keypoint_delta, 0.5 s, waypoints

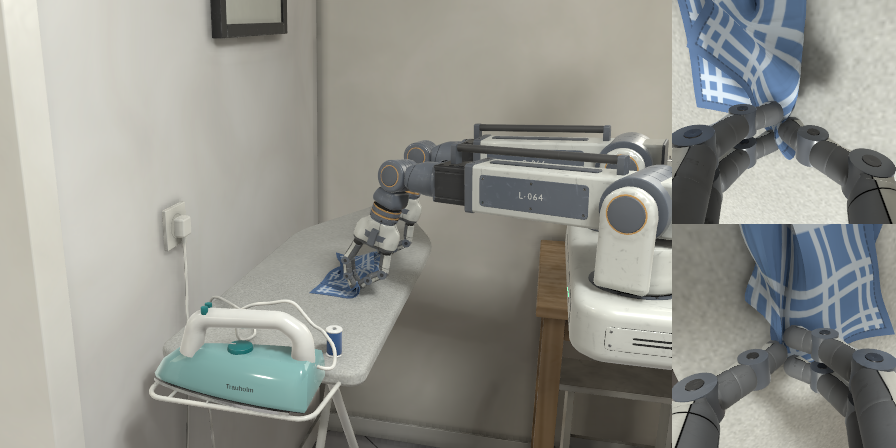R 118 537 1651, -30 95 11, -89 -32 33, 0, tips 0 -6 144, 12 8 146, -12 7 144. L 49 536 1433, -31 94 11, 89 33 -32, 0, tips 0 5 143, 12 -8 146, -12 -9 146. Camera 1451, 0 28 96, 100 0 0

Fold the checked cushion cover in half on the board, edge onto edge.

R501500498501501499501501499t500498499i500502499m500505500 L500501498502500498502501498t500504500i500497499m500498499
